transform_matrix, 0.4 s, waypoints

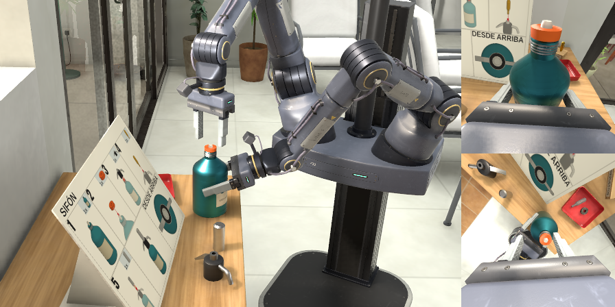R 464 -255 225, 0 0 -100, -16 -99 0, 62. L 443 -274 83, 47 -80 -37, -86 -50 0, 89. Base. Camera 1546 359 773, -80 -41 -43, -47 88 3
right matrix: 0.987 -0.164 -0.001 0.464 -0.164 -0.986 0.004 -0.255 -0.002 -0.004 -1.000 0.225; gripper: 0.062
left matrix: 0.184 -0.865 0.467 0.443 -0.319 -0.502 -0.804 -0.274 0.930 -0.001 -0.368 0.083; gripper: 0.089
base: 0.000 0.000 0.000

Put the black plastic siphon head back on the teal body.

right matrix: 0.944 0.331 0.001 0.560 0.331 -0.944 -0.003 -0.195 0.000 0.003 -1.000 0.194
left matrix: 0.185 -0.865 0.466 0.442 -0.326 -0.502 -0.801 -0.273 0.927 -0.003 -0.375 0.080; gripper: 0.078
base: 0.000 0.000 0.001
